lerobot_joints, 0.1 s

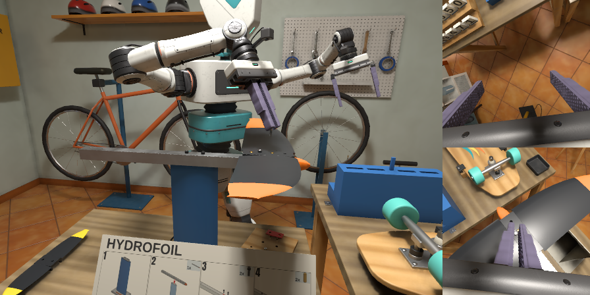R joints 105 51 -84 105 -104 84 54, 578 -241 467, 57 0 -82, 0 -100 0, 9. L joints 124 72 -95 108 -87 99 -25, 457 393 483, 34 8 -94, -80 -50 -33, 128. Torso joints 378. Base. Camera 1020 -719 588, -77 57 -27, 59 81 1
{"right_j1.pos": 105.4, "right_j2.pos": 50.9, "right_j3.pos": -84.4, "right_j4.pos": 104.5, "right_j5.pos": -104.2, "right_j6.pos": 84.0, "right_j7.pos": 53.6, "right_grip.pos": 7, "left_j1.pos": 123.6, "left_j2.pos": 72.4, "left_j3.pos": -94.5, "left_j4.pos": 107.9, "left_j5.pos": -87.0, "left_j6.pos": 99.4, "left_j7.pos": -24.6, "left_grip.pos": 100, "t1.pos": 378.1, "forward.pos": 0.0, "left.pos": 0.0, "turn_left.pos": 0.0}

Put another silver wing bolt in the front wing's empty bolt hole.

{"right_j1.pos": 104.7, "right_j2.pos": 50.6, "right_j3.pos": -84.7, "right_j4.pos": 105.1, "right_j5.pos": -104.8, "right_j6.pos": 83.4, "right_j7.pos": 54.2, "right_grip.pos": 0, "left_j1.pos": 123.6, "left_j2.pos": 72.4, "left_j3.pos": -94.5, "left_j4.pos": 107.9, "left_j5.pos": -87.0, "left_j6.pos": 99.4, "left_j7.pos": -24.6, "left_grip.pos": 100, "t1.pos": 378.0, "forward.pos": 0.0, "left.pos": 0.0, "turn_left.pos": 0.0}
